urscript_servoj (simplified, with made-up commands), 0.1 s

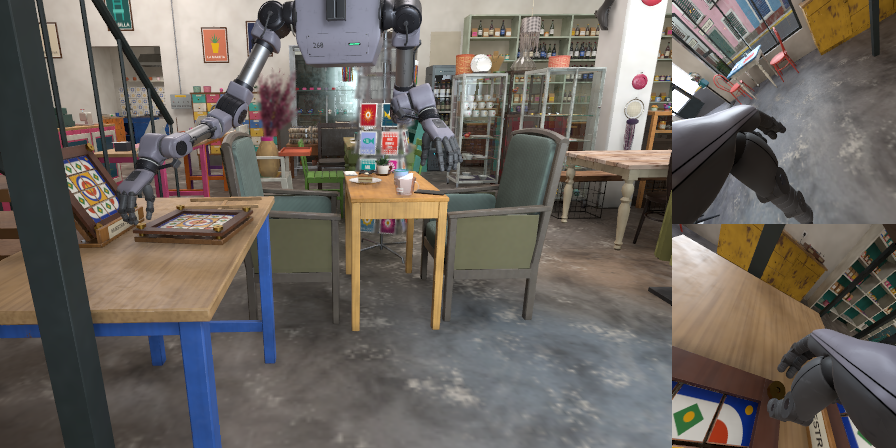R joints 10 26 64 24 -40 4, 504 -515 850, 0 0 -100, 97 -24 0, 39, tips 15 20 124, 23 74 125, 5 74 125, -11 40 66, -27 38 59. L joints -33 0 133 -19 -67 32, 280 319 983, 0 0 -100, -86 -50 0, 96, tips 15 12 123, 26 -105 124, 5 -106 125, -16 -106 122, -40 -102 103. Torso joints 619. Base. Camera 1601 232 1162, -95 -15 -27, -16 99 -1
right: servoj([0.1809, 0.4480, 1.1084, 0.4181, -0.6906, 0.0636])
right: rq_move(151)
right: set_thumb([0.015, 0.020, 0.124])
right: set_index([0.023, 0.074, 0.125])
right: set_middle([0.005, 0.074, 0.125])
right: set_ring([-0.011, 0.040, 0.066])
right: set_little([-0.027, 0.038, 0.059])
left: servoj([-0.5829, -0.0084, 2.3185, -0.3353, -1.1762, 0.5619])
left: rq_move(0)
left: set_thumb([0.015, 0.012, 0.123])
left: set_index([0.026, -0.105, 0.124])
left: set_middle([0.005, -0.106, 0.125])
left: set_ring([-0.016, -0.106, 0.122])
left: set_little([-0.040, -0.102, 0.103])
set_torso([0.619])
set_base([0.000, 0.000, 0.0000])

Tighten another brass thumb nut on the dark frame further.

right: servoj([0.1904, 0.4518, 1.0854, 0.4366, -0.6800, 0.0335])
right: rq_move(150)
right: set_ring([-0.012, 0.040, 0.066])
left: servoj([-0.5822, -0.0103, 2.3181, -0.3370, -1.1766, 0.5603])
